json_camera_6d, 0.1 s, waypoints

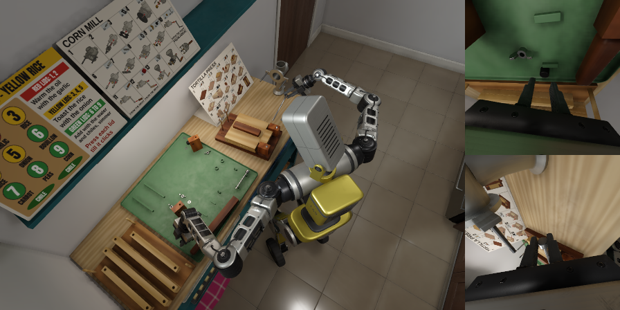R 316 -348 1491, -68 36 64, 69 60 40, 19. L -247 403 1218, -32 71 63, 61 66 -44, 30. Base. Camera 1279, -9 -49 -87
{"right": {"position": [0.316, -0.348, 1.491], "rotation": [0.246, -0.712, 0.658, 0.691, 0.605, 0.395], "gripper": 0.019}, "left": {"position": [-0.247, 0.403, 1.218], "rotation": [0.728, -0.245, 0.640, 0.608, 0.662, -0.438], "gripper": 0.030}, "base": [0.000, 0.000, 0.000]}

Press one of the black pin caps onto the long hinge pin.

{"right": {"position": [0.329, -0.330, 1.542], "rotation": [0.258, -0.703, 0.663, 0.710, 0.603, 0.364], "gripper": 0.000}, "left": {"position": [-0.247, 0.403, 1.218], "rotation": [0.728, -0.245, 0.640, 0.608, 0.662, -0.438], "gripper": 0.030}, "base": [0.000, 0.000, 0.000]}
